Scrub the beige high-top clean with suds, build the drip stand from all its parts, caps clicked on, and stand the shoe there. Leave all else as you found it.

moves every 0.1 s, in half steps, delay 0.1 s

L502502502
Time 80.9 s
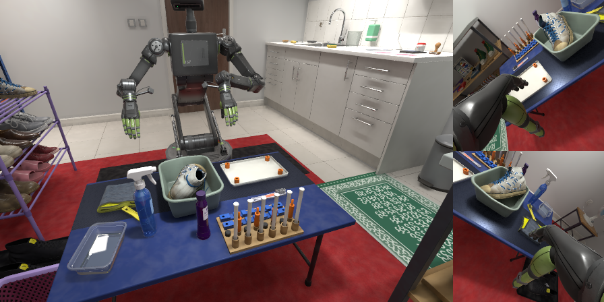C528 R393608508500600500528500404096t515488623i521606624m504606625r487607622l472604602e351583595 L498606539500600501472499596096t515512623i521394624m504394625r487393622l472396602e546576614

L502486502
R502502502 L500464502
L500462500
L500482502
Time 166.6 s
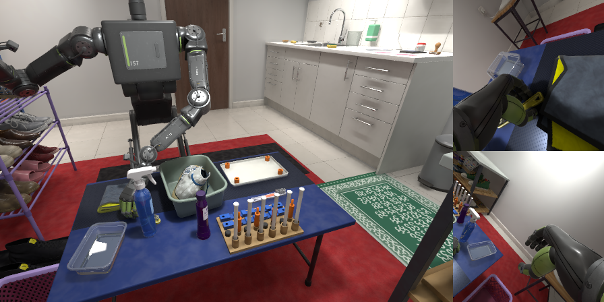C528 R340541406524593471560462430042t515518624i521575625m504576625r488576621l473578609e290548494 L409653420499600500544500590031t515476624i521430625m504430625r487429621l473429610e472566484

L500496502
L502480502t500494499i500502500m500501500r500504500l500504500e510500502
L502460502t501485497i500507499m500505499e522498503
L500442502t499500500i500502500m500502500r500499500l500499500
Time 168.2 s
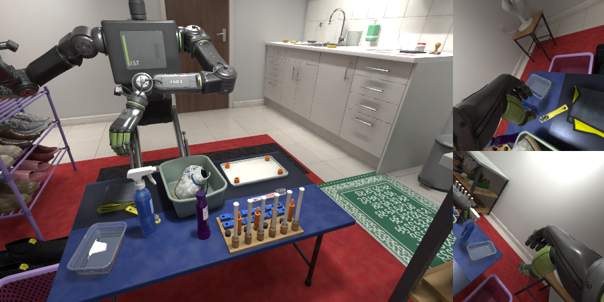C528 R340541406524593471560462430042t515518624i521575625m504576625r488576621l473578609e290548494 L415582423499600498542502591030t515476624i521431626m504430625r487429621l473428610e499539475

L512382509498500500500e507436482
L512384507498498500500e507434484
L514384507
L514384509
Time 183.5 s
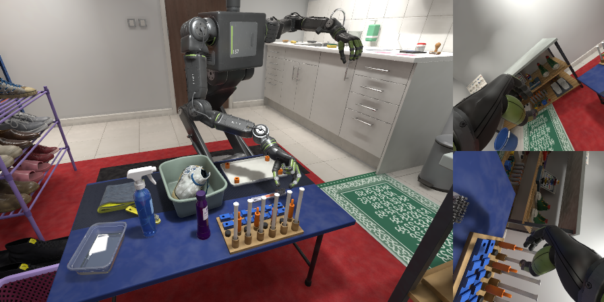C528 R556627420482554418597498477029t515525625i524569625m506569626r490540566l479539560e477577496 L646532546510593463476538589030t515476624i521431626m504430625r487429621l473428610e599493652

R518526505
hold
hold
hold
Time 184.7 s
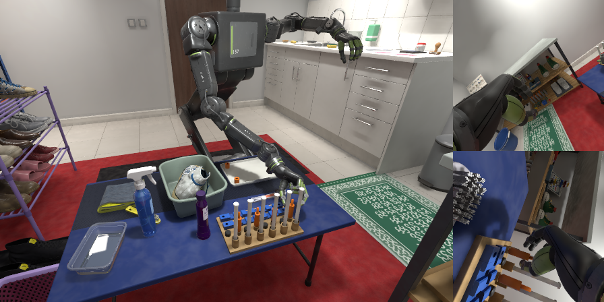C528 R557638409482550415598500479029t515525625i524569625m506569626r490540566l479539560e487572488 L646532546510593463476538589030t515476624i521431626m504430625r487429621l473428610e599494652

R498506490
hold
hold
R498500502
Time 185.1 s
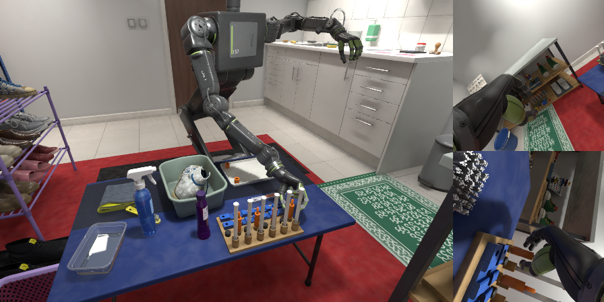C528 R557639407482550415598500480029t515525625i524569625m506569626r490540566l479539560e488571486 L646532546510593463476538589030t515476624i521431626m504430625r487429621l473428610e599494652

hold
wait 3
Rt500511500i500489500m500489500
Rt500505499i500498499m500498499l500500499
Rt500504500i500496500m500496500l499500500
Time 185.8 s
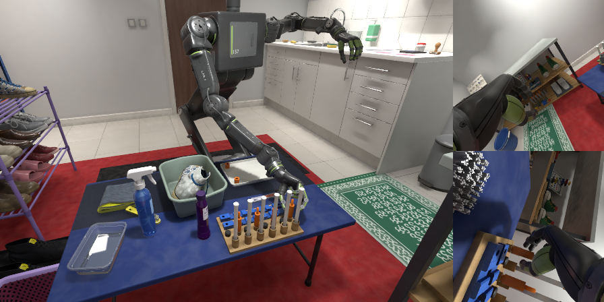C528 R557639406482550415598500479024t515527625i524566626m506566626r490540566l479539560e488571486 L646532546510593463476538589030t515476624i521431626m504430625r487429621l473428610e599494652

Rt500504500i500495500m500495500
Rt500503500i500496500m500495500
Ri500497500m500495500l501500500
Rt501505498i499498499m500499499
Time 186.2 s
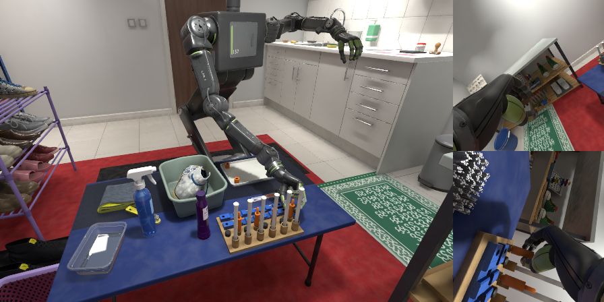C528 R557639406482550415598500479014t515532625i524561626m506560626r490540566l478539560e488571486 L646532546510593463476538589030t515476624i521431626m504430625r487429621l473428610e599494652

Rt501508497i499496498m500498498r500500497l501501497
Rt501508498
Ri499495499m500497499r500500497
Rr500500497l500500498
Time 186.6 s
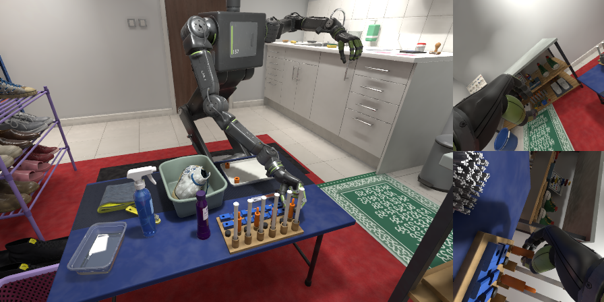C528 R557639406482550415598500479012t515533624i524561625m506559625r490540563l479540557e488571486 L646532546510593463476538589030t515476624i521431626m504430625r487429621l473428610e599494652

Rl500500498
Rr500500497l500500498
R500494502l500501498
R500486502
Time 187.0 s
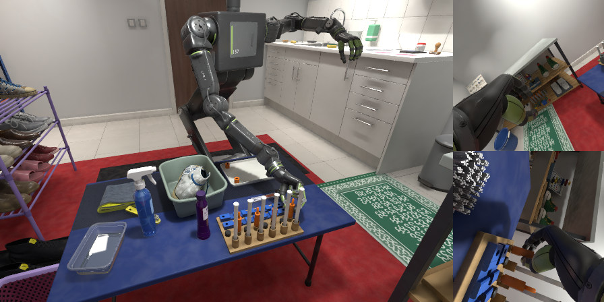C528 R557639406482550415598500479012t515533624i524561626m506559625r490540560l479540555e488571486 L646532546510593463476538589030t515476624i521431626m504430625r487429621l473428610e599494652

R500476502m500498499r500501498l500501498
R500468502
R500464510
R501464526500496500500r500502499
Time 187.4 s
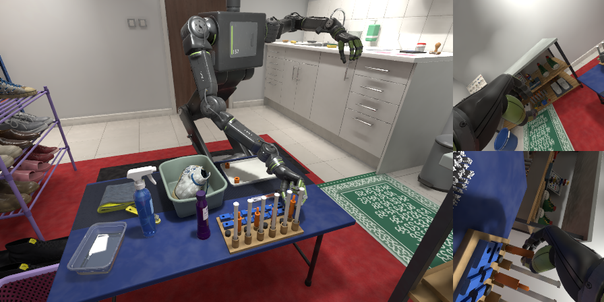C528 R557634406482550415598500479012t515533624i524561626m506559625r490541558l478541552e485573488 L646532546510593463476538589030t515476624i521431626m504430625r487429621l473428610e599494652

R505472556500492500500
R511488592500486500500
R512500616498484500500
R514502623498482500500
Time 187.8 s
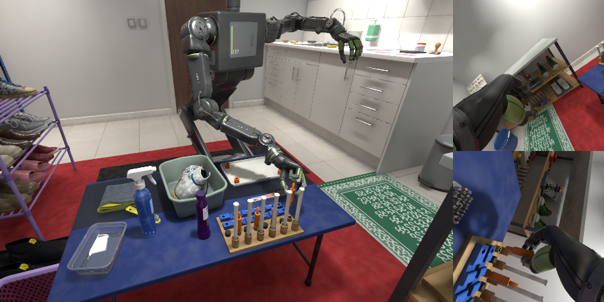C528 R558629418488551415599500485012t515533624i524561626m506559625r490542557l478541552e476577494 L646532546510593463476538589030t515476624i521431626m504430625r487429621l473428610e599494652

R516502623500482500500
R514502623500482500500
R514502623498482500500
R514502623498482500500
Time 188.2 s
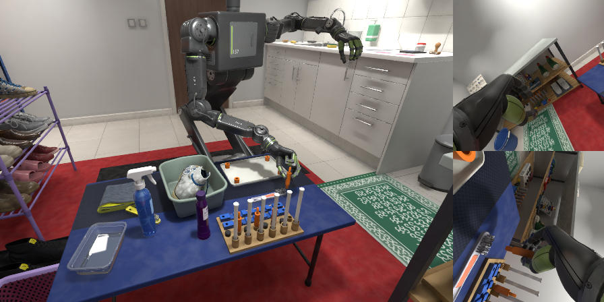C528 R562629445499551414600500499012t515533624i524561626m506559625r490542557l478541552e468581506 L646532546510593463476538589030t515476624i521431626m504430625r487429621l473428610e599494652

R514502621500482500500
R514504617500482500500e484502537
R511504604500484500500e489500529
R510504584500488500500
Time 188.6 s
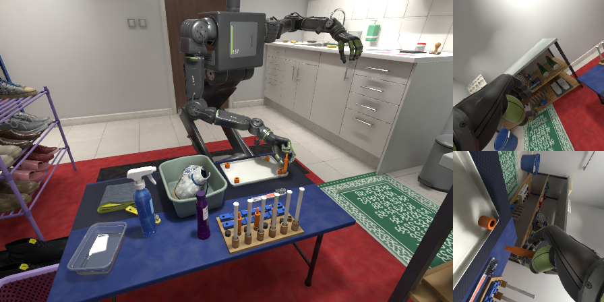C528 R565629471511550414599499513012t515533624i524561626m506559625r490542557l478541552e464582517 L646532546510593463476538589030t515476624i521431626m504430625r487429621l473428610e599494652

R507510558500492500500
R504524534
R503524514500498500500
R500514504
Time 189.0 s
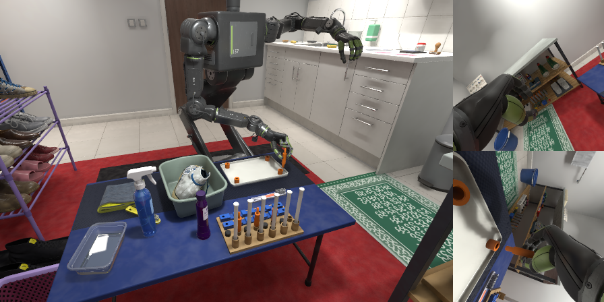C528 R567631484517550415598499519012t515533624i524561626m506559625r490542557l478541552e463582522 L646532546510593463476538589030t515476624i521431626m504430625r487429621l473428610e599493652

hold
hold
R500502502
R498502502502500500500
R494502500506500498500
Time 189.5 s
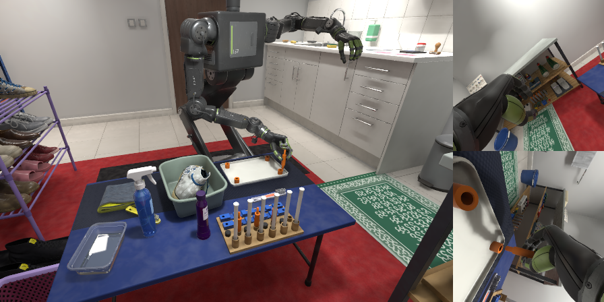C528 R567632485517550415598499519012t515533624i524561626m506559625r490542557l478541552e463582522 L646532546510593463476538589030t515476624i521431626m504430625r487429621l473428610e599493652

R490504498508500498500
R488504501508500496500
R490504500508500496500
R494508500
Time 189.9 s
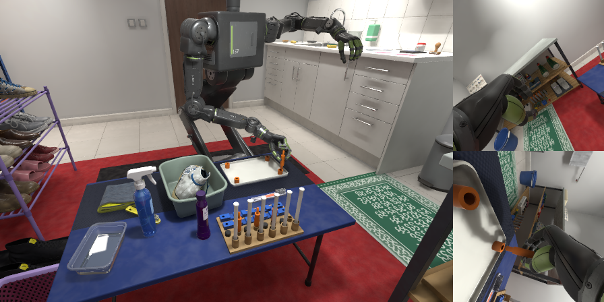C528 R565633484519555418598496519012t515533624i524561626m506559625r490542557l478541552e460582521 L646532546510593463476538589030t515476624i521431626m504430625r487429621l473428610e599493652

R498512500
R500514502
R500514502
R500514502
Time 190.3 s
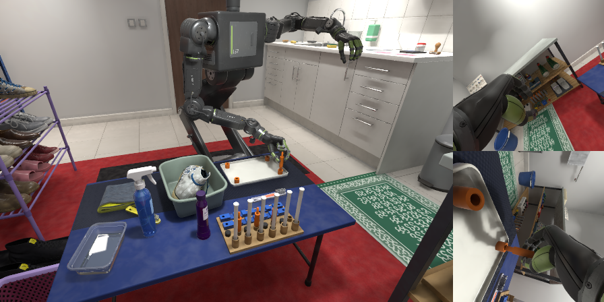C528 R564635484519556419598495519012t515533624i524561626m506559625r490542557l478541552e461582521 L646532546510593463476538589030t515476624i521431626m504430625r487429621l473428610e599493652

R500514502
R500512502
R500514502
R500514502
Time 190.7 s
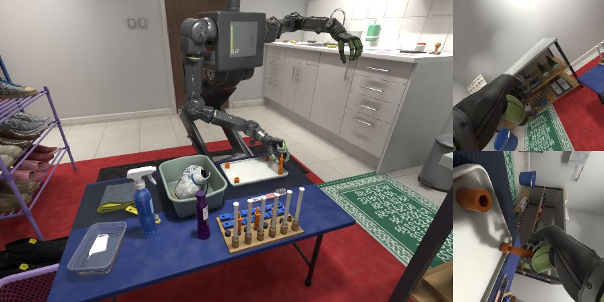C528 R564638484519556419598495519012t515533624i524561626m506559625r490542557l478541552e462582521 L646532546510593463476538589030t515476624i521431626m504430625r487429621l473428610e599493652

R500514502
R500512502
hold
hold
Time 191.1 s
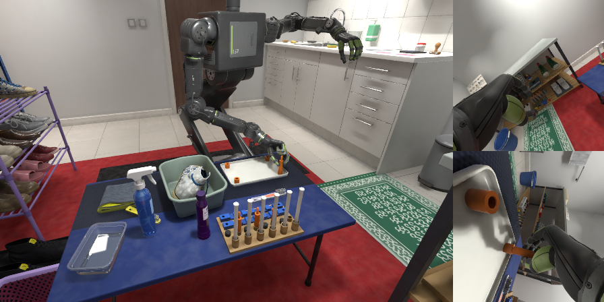C528 R564640484519556419598495519012t515533624i524561626m506559625r490542557l478541552e462582521 L646532546510593463476538589030t515476624i521431626m504430625r487429621l473428610e599493652

hold
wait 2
R500504500
hold
hold
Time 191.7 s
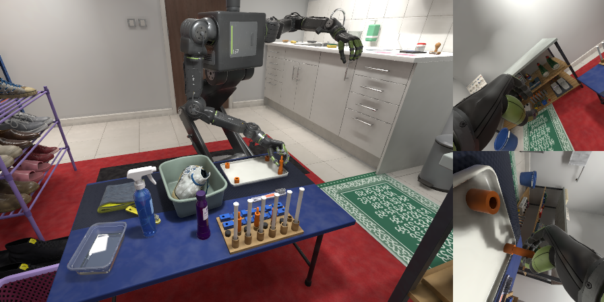C528 R564640484519556419598495519012t515533624i524561626m506559625r490542557l478541552e463582521 L646532546510593463476538589030t515476624i521431626m504430625r487429621l473428610e599493652

Rt500507498m500499500
Rt500503499i500497499
Rt500499500i500501500m500500499
Rt500497500i500502500m500502500
Rt500496500i500504500m500505500
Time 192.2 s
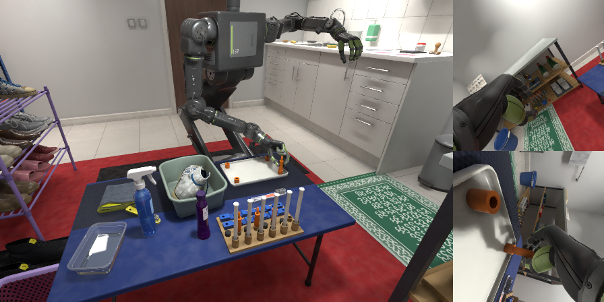C528 R564640484519556419598495519015t514532624i524563626m506560625r490542557l478541552e463582521 L646532546510593463476538589030t515476624i521431626m504430625r487429621l473428610e599493652

Rt501493500i500508500m500509500r500499502l500500502
Ri500506500m500507500r500500504l500499504
Rr500499504l500499503
hold
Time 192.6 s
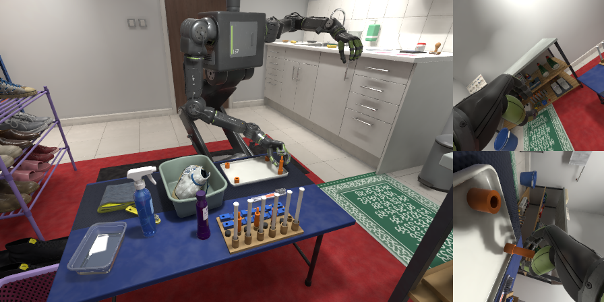C528 R564640484519556419598495519029t515525624i524569626m506568625r490542561l478540555e463582521 L646532546510593463476538589030t515476624i521431626m504430625r487429621l473428610e599493652

R500492504i500499499r500500502l500500502
R500478508r500500502
R499462512
R497448516r499500502l501500502
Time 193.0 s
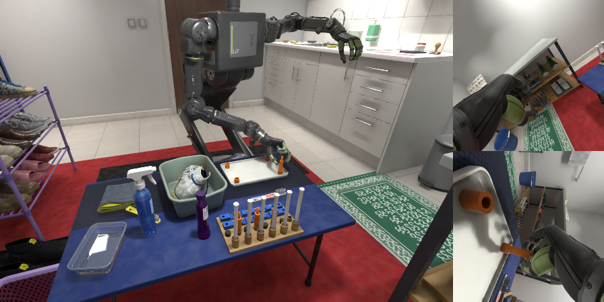C528 R564635485519556419598495519029t515525624i524568625m506569625r490541563l478540557e461582522 L646532546510593463476538589030t515476624i521431626m504430625r487429621l473428610e599493652

R492450504500502500500
R489462483500504500500r500500502
R486480451498510502500r500499501l500499501
R480496421496514502500r500499501
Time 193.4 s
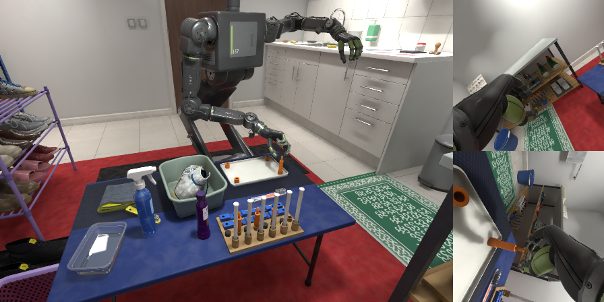C528 R562626481516556419599495516029t515525624i524568625m506569625r490541565l479540559e457581521 L646532546510593463476538589030t515476624i521431626m504430625r487429621l473428610e599493652

R475506403496516502500r500499501
R475510399496516502500
R475510397496516502500e506496450
R475508397496516502500e509496447
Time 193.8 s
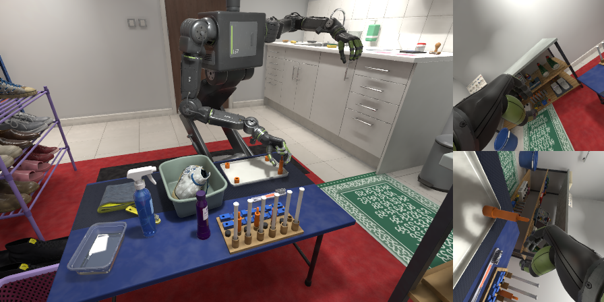C528 R557628462506554416600497506029t515525624i524568625m506569625r490540566l478539560e457581515 L646532546510593463476538589030t515476624i521431626m504430625r487429621l473428610e599493652

R475508397496518502500e512494451
R473510399496518502500e516494455
R475508397496516502500
R475508397498516502500
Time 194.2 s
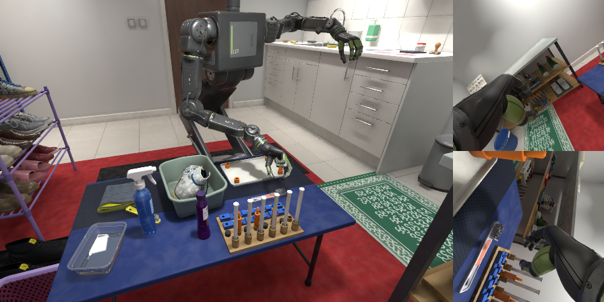C528 R550629439494552415600499493029t515525624i524568625m506569625r490540566l478539560e460580505 L646532546510593463476538589030t515476624i521431626m504430625r487429621l473428610e599493652

R475508397498516502500
R473510399496516502500
R480506427496512500500
R493502470
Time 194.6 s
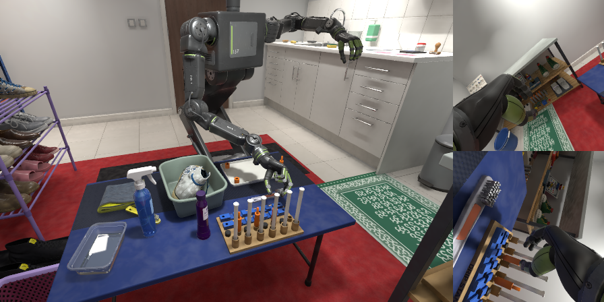C528 R544631415483550415598500480029t515525624i524568625m506569625r490540566l478539560e467578495 L646532546510593463476538589030t515476624i521431626m504430625r487429621l473428610e599494652

hold
R500500504
hold
hold
R495514480
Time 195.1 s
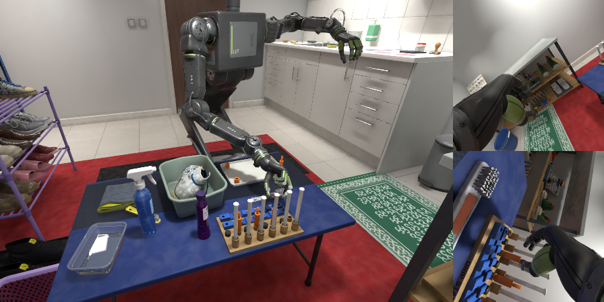C528 R544631415483550415598500480029t515525624i524568625m506569625r490540566l478539560e467578495 L646532546510593463476538589030t515476624i521431626m504430625r487429621l473428610e599494652

R492526460
R492528456
R492524464
R493518472
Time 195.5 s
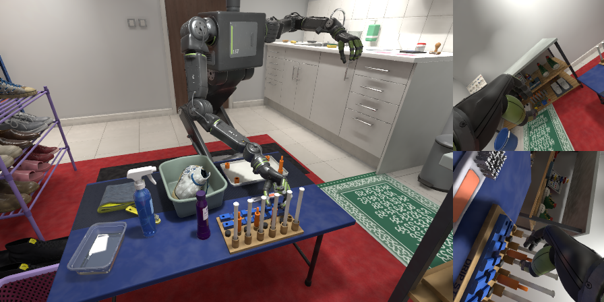C528 R543636407483550415598500480029t515525624i524568625m506569625r490540566l478539560e471576491 L646532546510593463476538589030t515476624i521431626m504430625r487429621l473428610e599494652

R495514478
R497510484
R498508490
R498504496
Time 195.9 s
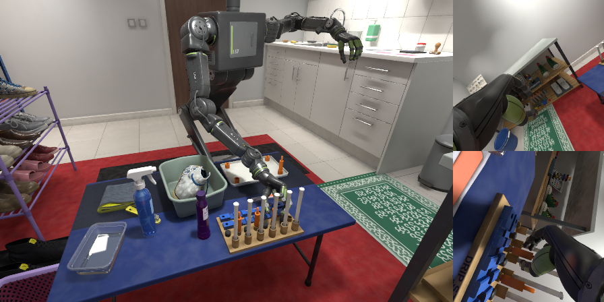C528 R542639402483550415598500480029t515525624i524568625m506569625r490540566l478539560e475574487 L646532546510593463476538589030t515476624i521431626m504430625r487429621l473428610e599494652

hold
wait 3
R500498502
R500496502
hold
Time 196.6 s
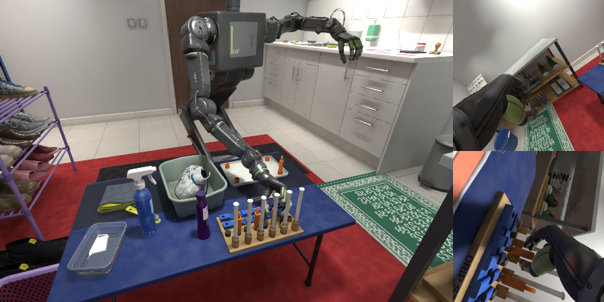C528 R541639401483550415598500480029t515525624i524568625m506569625r490540566l478539560e475574487 L646532546510593463476538589030t515476624i521431626m504430625r487429621l473428610e599494652

hold
hold
Rt500511500i500490500m500489500
hold
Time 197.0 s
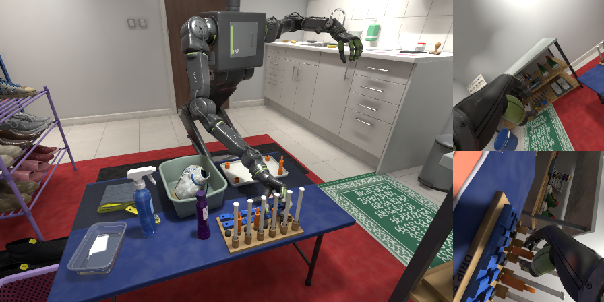C528 R541639401483550415598500480024t515527624i524566625m506566625r490540566l478539560e475574487 L646532546510593463476538589030t515476624i521431626m504430625r487429621l473428610e599494652

Rt500503500i500497500m500499500
Rt500504499i499499500m500499499r500500499l501500499
Rt501507498i499498499m500498498r500500497l501500497
Ri499497499m500496499
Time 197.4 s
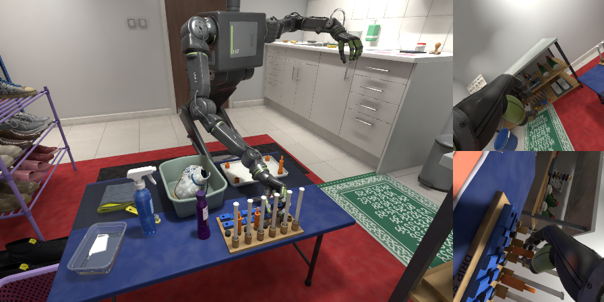C528 R541639401483550415598500480014t515533624i524562625m506561625r490540565l479539558e475574487 L646532546510593463476538589030t515476624i521431626m504430625r487429621l473428610e599494652

Ri499496499r500500497l501500497
Rr500500497
Rl500500498
Rt500506498i500496499m500497499r500500497l500500498
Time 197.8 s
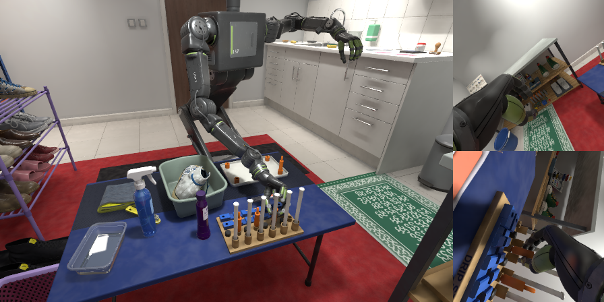C528 R541639401483550415598500480013t515533624i523562625m506560625r490540561l479539555e475574487 L646532546510593463476538589030t515476624i521431626m504430625r487429621l473428610e599494652

hold
R500494502r500501498l500501498
R500486502
R498476502
